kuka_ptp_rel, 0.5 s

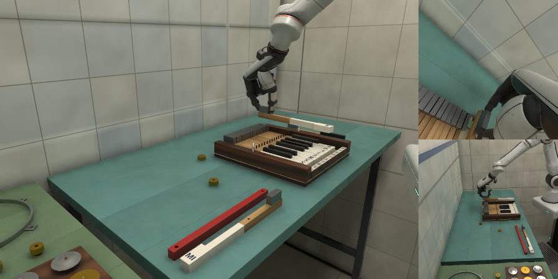R joints 18 14 113 -50 31 31, 590 -246 132, -17 -19 -97, 87 -49 -6, 21, tips 21 36 177, 21 93 178, 10 62 93, -14 60 83, -31 58 75. Torso joints 486. Base. Camera 346 758 350, 39 -86 -31, -91 -41 -1

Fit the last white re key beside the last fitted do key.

PTP_REL {A1 2.58, A2 0.93, A3 3.10, A4 5.47, A5 -9.61, A6 -7.85}
GRIP(5.6)
